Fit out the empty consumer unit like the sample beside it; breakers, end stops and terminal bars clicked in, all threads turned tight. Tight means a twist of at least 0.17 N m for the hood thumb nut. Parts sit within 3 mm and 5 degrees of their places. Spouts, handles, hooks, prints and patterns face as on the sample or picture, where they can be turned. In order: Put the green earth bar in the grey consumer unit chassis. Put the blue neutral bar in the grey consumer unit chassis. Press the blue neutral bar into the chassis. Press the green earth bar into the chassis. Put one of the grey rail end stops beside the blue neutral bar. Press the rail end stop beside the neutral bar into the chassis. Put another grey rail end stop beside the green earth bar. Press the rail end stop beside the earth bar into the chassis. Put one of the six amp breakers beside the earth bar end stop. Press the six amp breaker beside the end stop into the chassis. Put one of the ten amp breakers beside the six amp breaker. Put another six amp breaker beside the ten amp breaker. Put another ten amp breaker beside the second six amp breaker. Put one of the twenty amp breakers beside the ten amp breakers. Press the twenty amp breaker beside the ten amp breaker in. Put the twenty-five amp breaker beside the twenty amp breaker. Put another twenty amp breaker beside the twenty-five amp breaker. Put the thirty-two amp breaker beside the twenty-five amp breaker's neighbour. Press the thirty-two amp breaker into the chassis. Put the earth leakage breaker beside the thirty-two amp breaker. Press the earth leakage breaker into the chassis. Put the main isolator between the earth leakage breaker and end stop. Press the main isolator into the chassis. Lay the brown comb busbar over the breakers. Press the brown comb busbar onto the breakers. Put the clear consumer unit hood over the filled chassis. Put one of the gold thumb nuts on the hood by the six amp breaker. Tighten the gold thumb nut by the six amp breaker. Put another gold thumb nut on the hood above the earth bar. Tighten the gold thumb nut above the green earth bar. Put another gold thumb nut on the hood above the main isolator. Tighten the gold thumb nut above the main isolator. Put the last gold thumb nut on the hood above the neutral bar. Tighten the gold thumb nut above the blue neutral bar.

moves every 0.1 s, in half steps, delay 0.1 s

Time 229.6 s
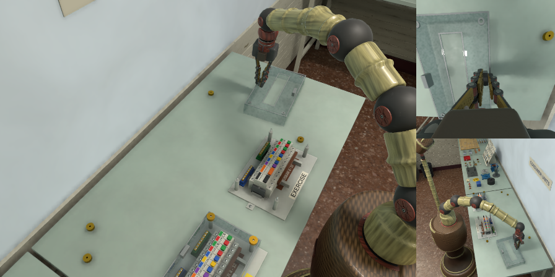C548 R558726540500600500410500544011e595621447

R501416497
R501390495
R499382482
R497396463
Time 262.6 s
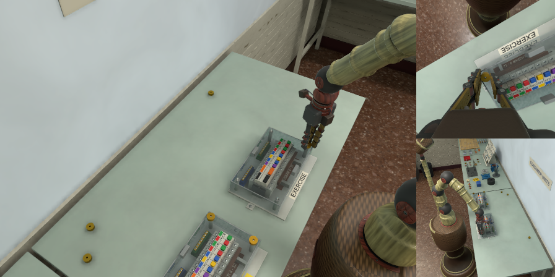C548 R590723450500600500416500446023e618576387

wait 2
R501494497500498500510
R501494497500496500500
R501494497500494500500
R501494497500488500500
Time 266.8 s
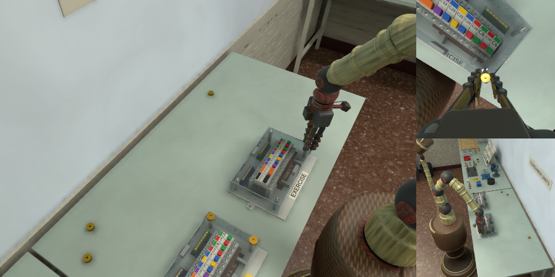C548 R590723450500600500498500600023e618576387

R501496497500610500500
R501496497500610500500
R501496497501612502500
R499496498499612503500
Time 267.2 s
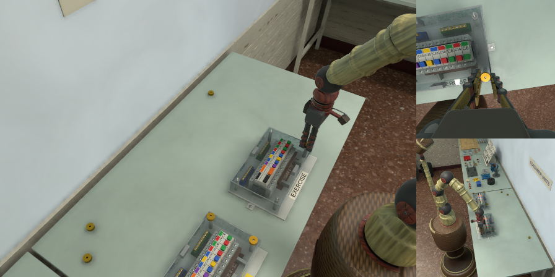C548 R591723450501600500571500571023e618576387

R499496498499612503500
R501496497500606500500
R499496498501572502500
R501496497501534502500
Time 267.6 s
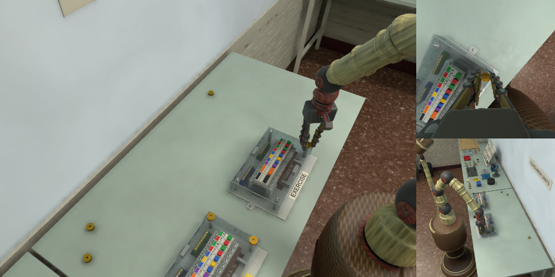C548 R591723450501600500600499501023e618576387

R501496497501514502500
hold
R501496497500500500500
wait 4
R501496497500544500500
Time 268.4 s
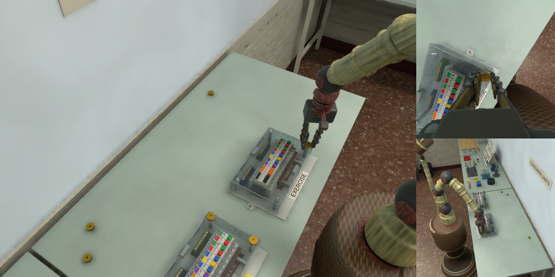C548 R591723450500600500600500492022e618576387

R501496497500588500500
R499496498501608502500
R500496500501610502500
R501496497499610503500
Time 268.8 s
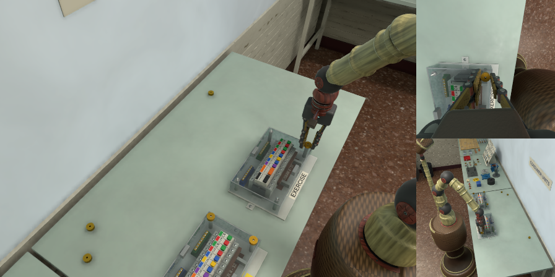C548 R590723450501600500583500445023e618576387

R502496499501610502500
R502496499501610502500
R501496497501610502500
R502496499501610502500
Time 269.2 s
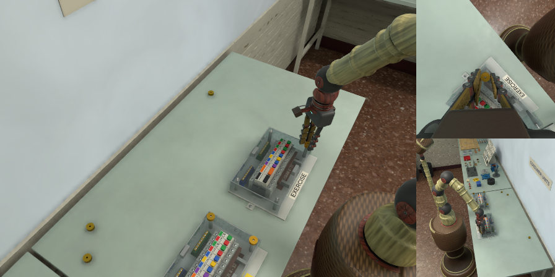C548 R590723450500600500519500402023e618576387

R501496497501610502500
R502498499500610500500
R502498499500602500500
R501496497500570500500
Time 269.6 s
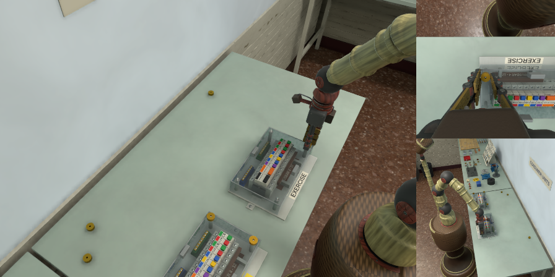C548 R590723450500600500442500419023e618576387

R502496496500536500500
hold
hold
R502496496500498500510
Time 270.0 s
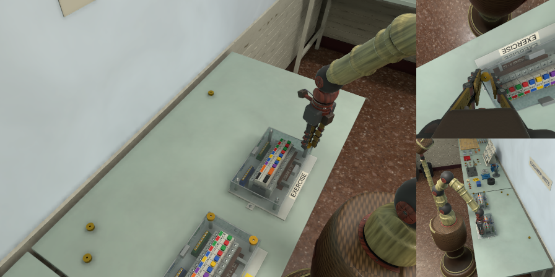C548 R590723450500600500418500442023e618576387

R502496496500496500500
R502496496500496500500
R502496499500488500500
R502498499502450499500
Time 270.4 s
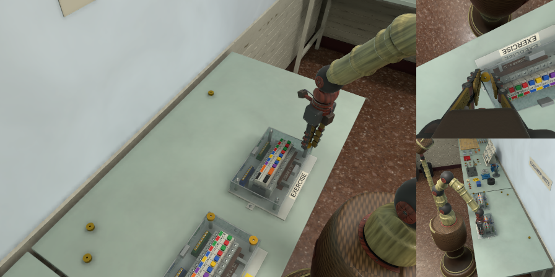C548 R590723450500600499420500441028e618576387

R501498497502412499500
R501498497500394500500
R501496497500390500500
R502496499500390500500
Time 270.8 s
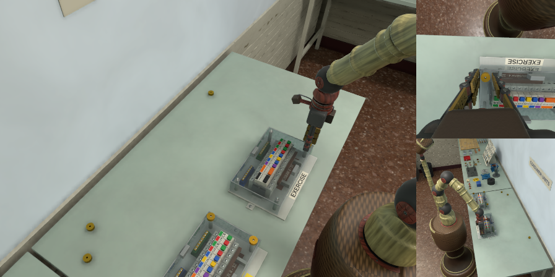C548 R590723450500600500462500407033e618576387

R501496497500390500500
R501498497502392499500
R501498497502392499481
R501496497500390500500
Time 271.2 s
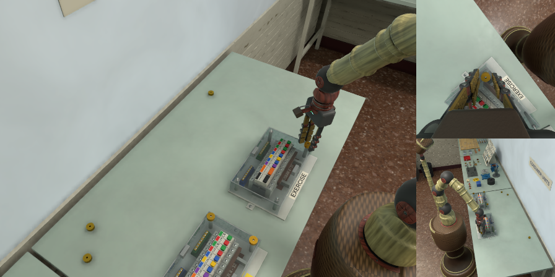C548 R590723450500600500542500409033e618576387

R502496499500398500500
R502496499500438500500
R501498497500486500500
R501498497500542500500
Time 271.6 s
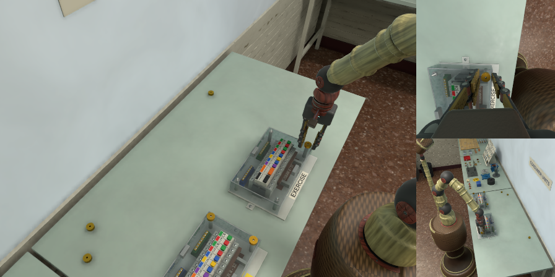C548 R590723450500600500589500455030e618576387

R501496497500584500500
R501496497500604500500
R502496499501608502500
R501496497501608502500
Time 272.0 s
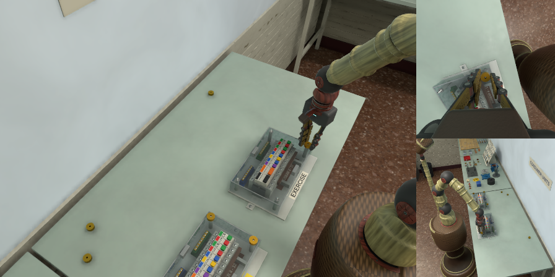C548 R591723450500600500557499418024e618576387

R501496497500600500500
R502496499500570500500
R502496499501534502500
hold
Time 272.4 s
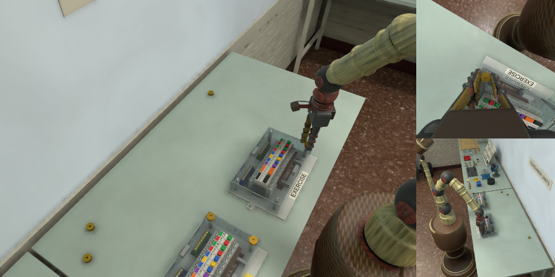C548 R590723450500600499493499400023e618576387

R501496497502504499500
hold
hold
R502496499501546502500
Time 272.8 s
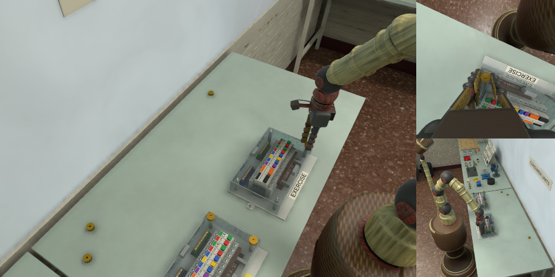C548 R590723450500600500488500401022e618576387

R502496499501592502500
R502496499500610500500
R503496498500606500500
R501496497501574502500
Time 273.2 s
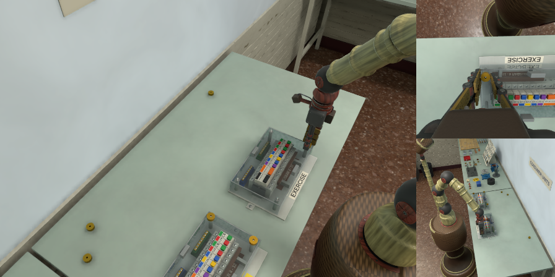C548 R590723450500600500440500420023e618576387

R502498496500538500500
hold
R501498497500504500500
hold
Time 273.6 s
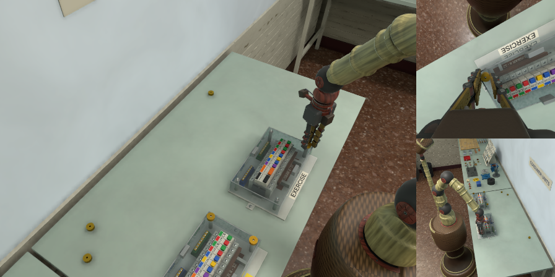C548 R590723450500600500416500445023e618576387

hold
R502496499500498500510
R502496499500496500500
R502496499500494500500
R502496499500488500500
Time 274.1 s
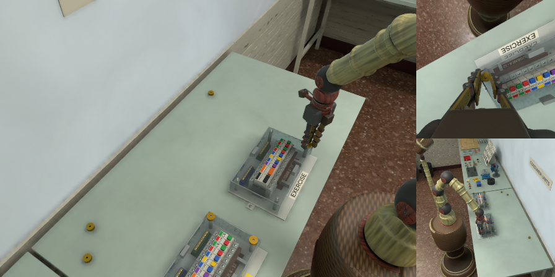C548 R590723450500600500417500444023e618576387

R502498496500452500500
R502498496502412499500
R501498497502394499500
R501496497500390500500
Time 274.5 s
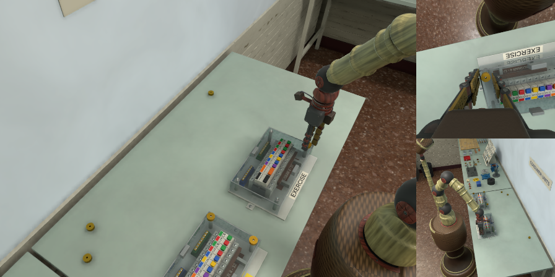C548 R591723450500600500441500419033e618576387

R501496497500390500500
R501496497500390500500
R501498497500390500500
R502498499500392500481
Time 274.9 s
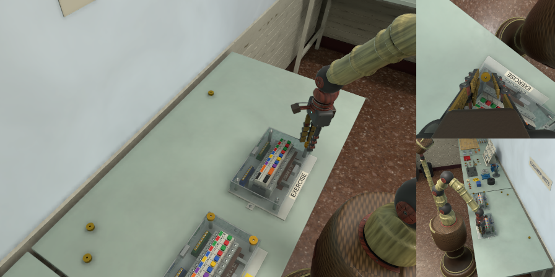C548 R590723450500600500519500402033e618576387

R503496498502392499500
R502496496502398499500
R501496497500436500500
R501498497500486500500
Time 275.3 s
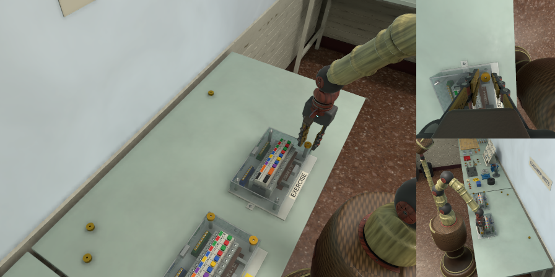C548 R591723450500600500583500445031e618575386

R502498499500544500500
R501498497500586500500
R501498497500604500500
R502496499501606502500
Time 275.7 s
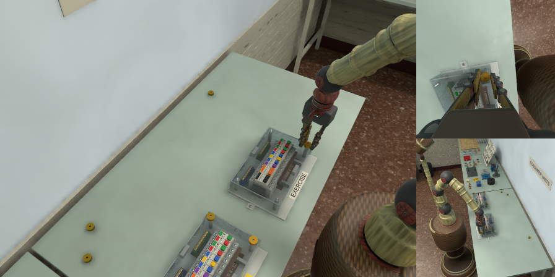C548 R590723450500600500569500428024e618576387

R501496497501608502500
R501496497501602502500
R504496500500570500500
R502496499500534500500
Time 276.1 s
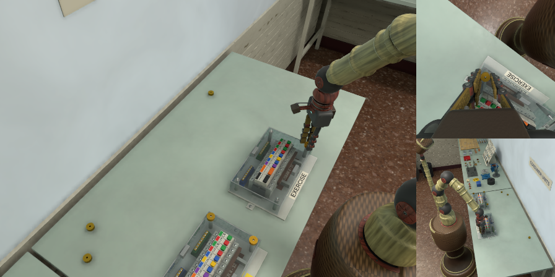C548 R590723450500600500499500400023e618576387

R501496497500512500500
hold
hold
R502496499500502500515
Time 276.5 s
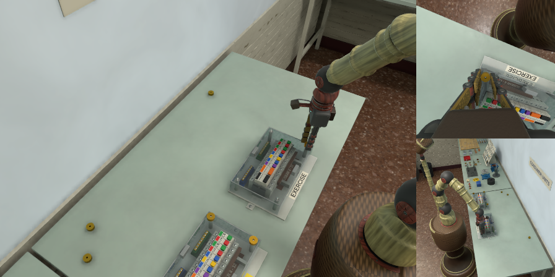C548 R590723450500600499485500401022e618576387

hold
hold
hold
hold
hold
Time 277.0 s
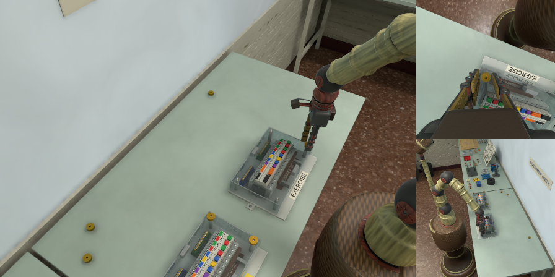C548 R591723450500600499484499401035e618576387

hold
hold
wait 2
R501486497
R501470497
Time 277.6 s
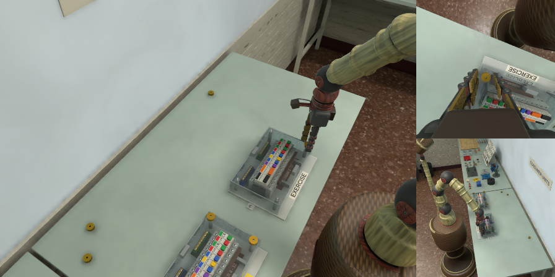C548 R591723450500600499484499401038e618576387

R501454497
R501446497
R501454497
R501468497
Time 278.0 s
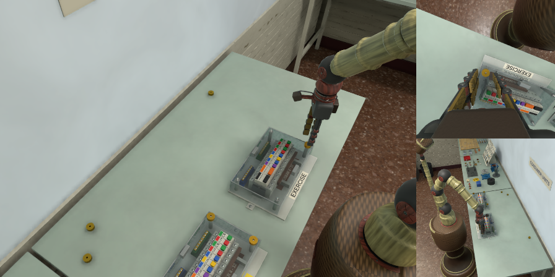C548 R590714450500600500484500401038e620573381

R502482499
hold
hold
hold
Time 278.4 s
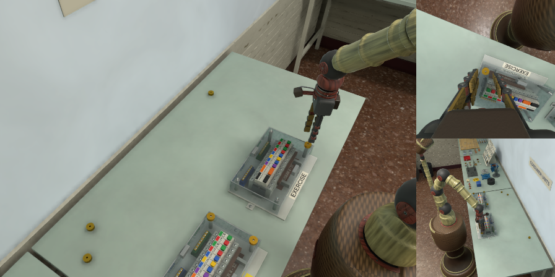C548 R590711450500600499484499401038e621572379

hold
B499493500
B497481500
B494469501
B493461501
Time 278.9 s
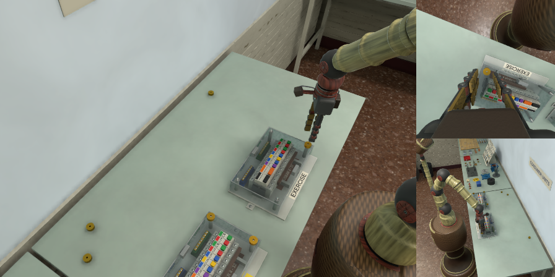C548 R592711452501600500484500401038e623572382

B492457500
B492457500
B493462501
B495471501
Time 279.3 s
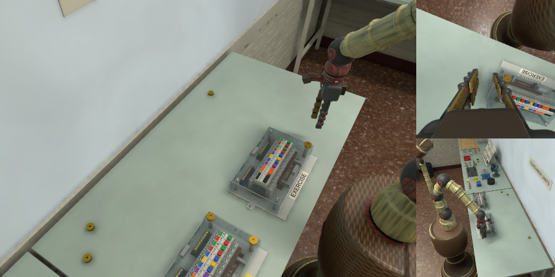C548 R601711469500600499484499401038e632572398

B497483500
R498496492
hold
hold
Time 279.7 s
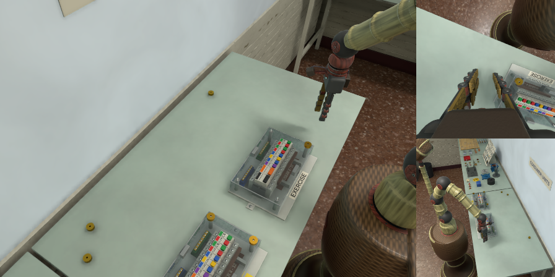C548 R605711476500600499484499401038e636572404

hold
hold
R491498508500492500506
R475496512500482500500
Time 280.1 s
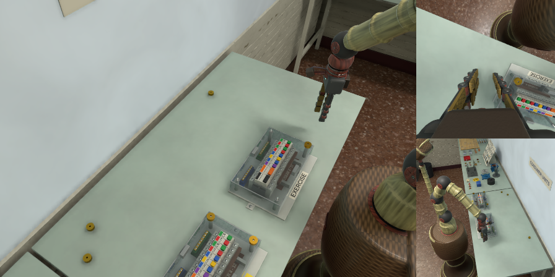C548 R605711476500600499484499401038e636572405

R459496521500470500500
R446498531500460500500
R428496547501448502500
R413496557501436502500
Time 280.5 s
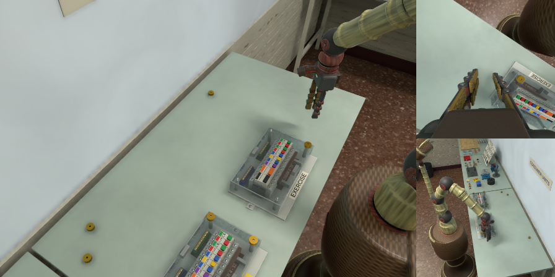C548 R597711481501600499505499400039e632574411

R401496564501428502500
R395498566501424502500
R393496567501422502500
R393496567501420502500
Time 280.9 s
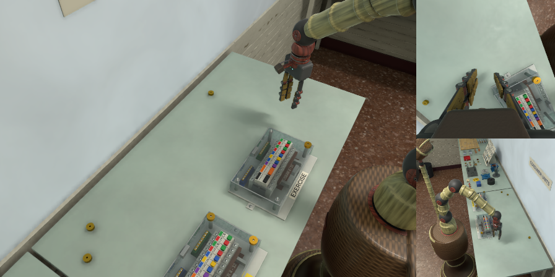C548 R576711495501600499554499416044e620579424

R393496567501420502500
R393496567501422502500
R392496569502422503500
R392496569502420503500
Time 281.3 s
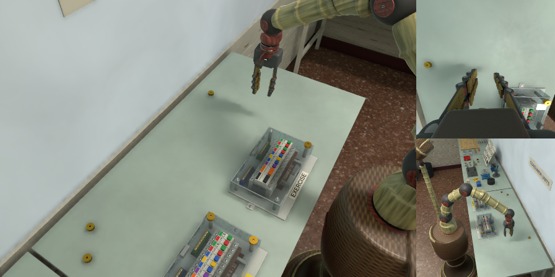C548 R553711510501600499592498460044e606589437

R394496568504420502500
R394496568504422502500
R397496566501424502500
R403498561501428502500
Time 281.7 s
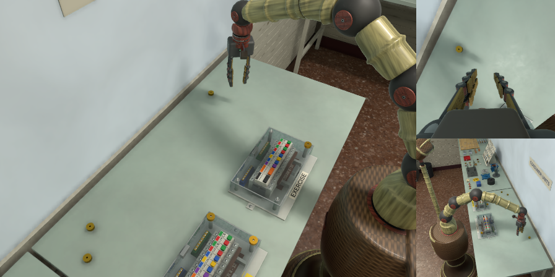C548 R529711525501600499598499518044e591605449

R423500547502436503500
R446504534504444502500
R461516525504464502500
R469534518501484502500
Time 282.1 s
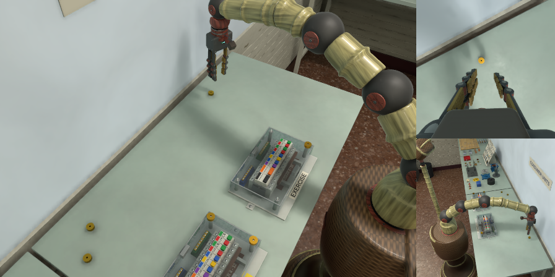C548 R512712537501600499578500562044e580623458

R481554511
R493564504
R502560499
R504552495
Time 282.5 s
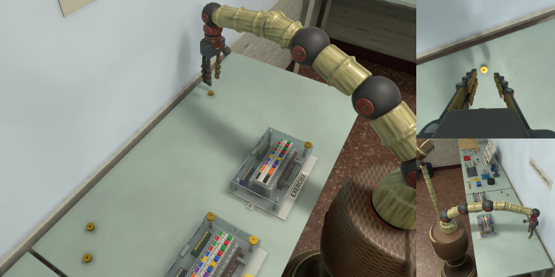C548 R507723540500600499574500568044e576636462

R504536495
R502520496
hold
R502498496
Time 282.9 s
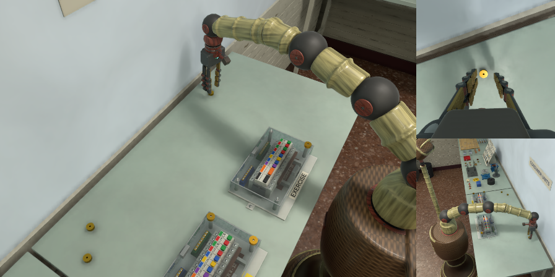C548 R507732540500600499574501567044e575639463

hold
hold
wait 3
R503494494
hold
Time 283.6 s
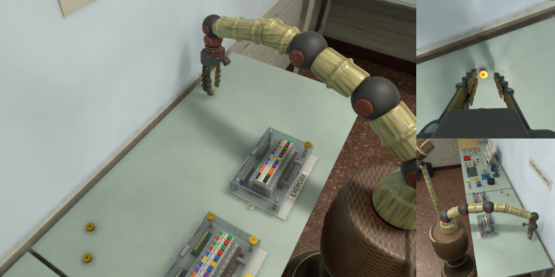C548 R507732540500600499574501567044e575639463

hold
hold
R499510494
R495524491502500499470
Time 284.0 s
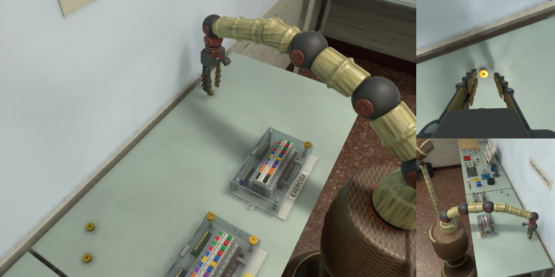C548 R507732540500600499574501567044e575638463

R495530491
R500524496
R505514497
hold
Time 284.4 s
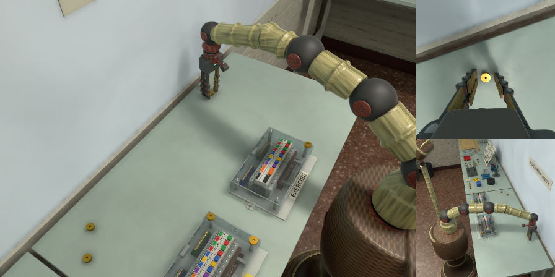C548 R506739539501600500574500567043e574641463

R502494496
hold
hold
hold
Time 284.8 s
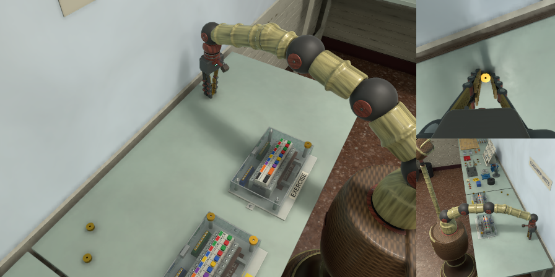C548 R506739539500600500574500567023e574642463

R502476496
R502454496
R501418497
R505398493500498500500
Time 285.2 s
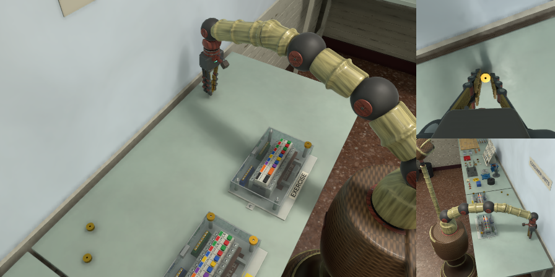C548 R506733539500600500574500567022e574639462

R513400483500490500500
R526426469500478500500
R535456457500454500500
R542478448499428498500
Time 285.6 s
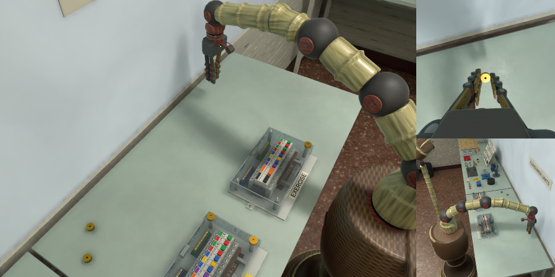C548 R509715535500600501565500576022e578626458

R551492433499410498500
R560496421499402498500
R568494414501398497500
R570494413501396497500
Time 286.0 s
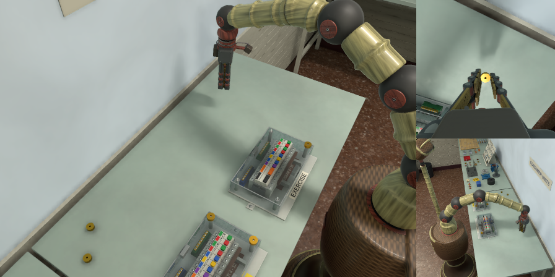C548 R521714520500600500503500600022e586609449

R570494413499394498500
R568496414499394498500
R566496415499396498500
R567496412499396498500
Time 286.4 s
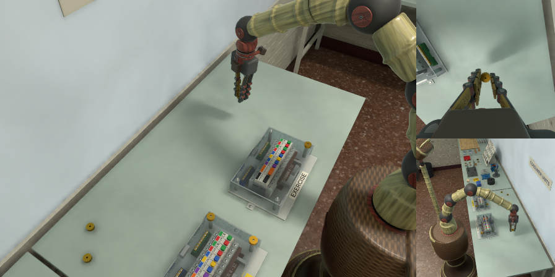C548 R535714502499600501432499573022e597594436

R567496412501394497500
R568496414501394497500
R566496418498400497500
R560496424498406497500
